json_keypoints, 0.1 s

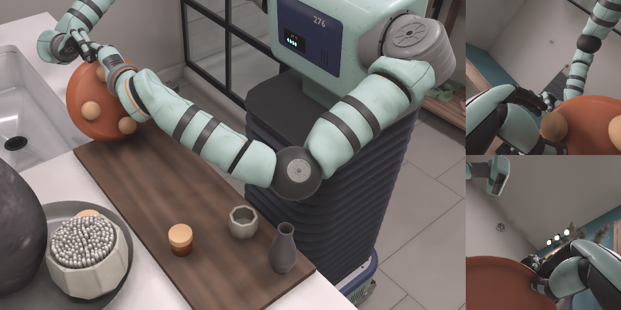R 483 -249 182, -1 97 -22, 0 22 97, 0, tips 13 32 104, 17 43 106, 4 43 105. L 481 -198 178, 1 -72 -70, 0 70 -72, 53, tips 13 -6 105, 18 -72 106, 3 -72 105. Base. Camera 771 604 696, -45 -58 -68, -79 61 0
{"right": {"points": [484.8, -365.5, 208.6, 483.2, -250.8, 172.1, 483.2, -246.3, 191.6], "thumb": [13.1, 32.2, 104.2], "index": [17.4, 42.9, 105.5], "middle": [4.0, 43.3, 105.4]}, "left": {"points": [480.4, -112.3, 261.9, 481.1, -172.6, 151.9, 481.1, -223.8, 204.4], "thumb": [12.7, -6.3, 104.7], "index": [18.2, -72.3, 105.6], "middle": [3.2, -72.3, 105.0]}, "base": [0.0, 0.0, 0.000]}

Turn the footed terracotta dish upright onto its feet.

{"right": {"points": [484.8, -364.7, 208.6, 483.3, -250.1, 171.7, 483.3, -245.5, 191.2], "thumb": [17.4, 64.1, 85.7], "index": [15.6, 20.6, 93.4], "middle": [4.3, 31.3, 98.4]}, "left": {"points": [480.0, -93.9, 282.3, 481.1, -151.7, 169.8, 481.7, -207.6, 226.9], "thumb": [12.7, -2.8, 104.7], "index": [18.2, -75.4, 105.5], "middle": [3.2, -75.4, 104.9]}, "base": [-0.1, 0.1, 0.000]}
